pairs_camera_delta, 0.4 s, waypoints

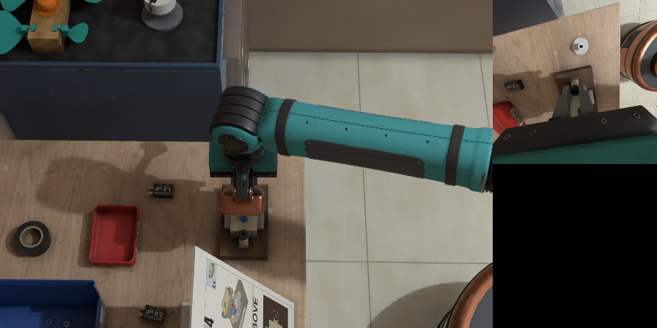R -3 36 1441, 2 46 89, 100 0 -2, 16. Camera 1363, -2 -46 -89

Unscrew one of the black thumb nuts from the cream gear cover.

position x=+1 y=-1 z=-2 rotation rx=-0.8 ry=-18.6 rz=-36.7 grip=-5
